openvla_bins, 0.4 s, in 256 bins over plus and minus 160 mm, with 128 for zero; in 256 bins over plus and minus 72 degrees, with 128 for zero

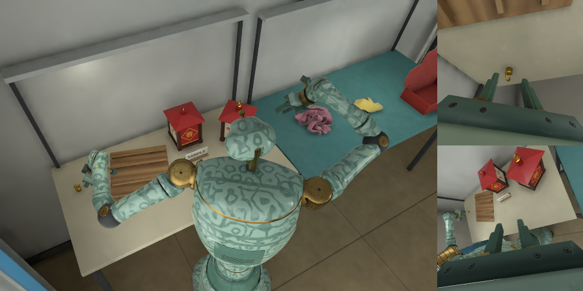R 263 -145 1406, -57 31 76, 81 3 59, 30. L -610 165 1588, -48 49 73, -17 77 -62, 45. Base. Camera 1445, 3 -64 -77

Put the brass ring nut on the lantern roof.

128 128 128 128 128 128 69 89 132 139 126 128 133 105 128 128 128
